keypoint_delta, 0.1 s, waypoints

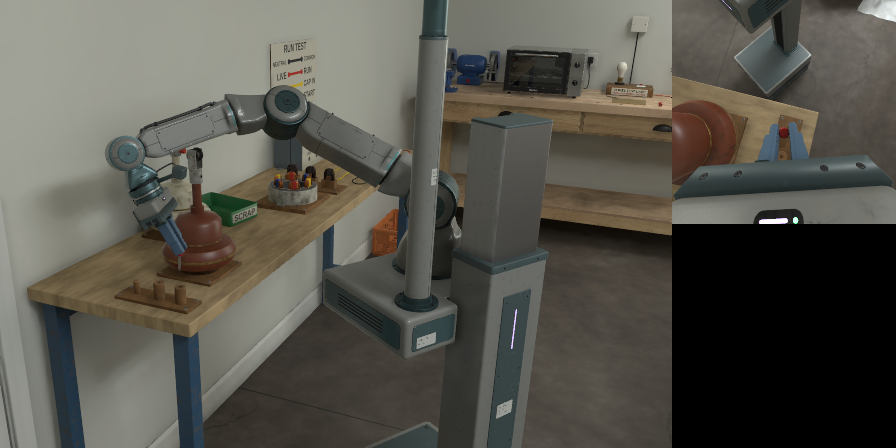R -322 530 1345, 45 89 -1, -5 1 -100, 13. Base. Camera 667, 1 33 94, 100 -2 0

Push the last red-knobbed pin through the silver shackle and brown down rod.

R529473518466515485466515512 B500500500
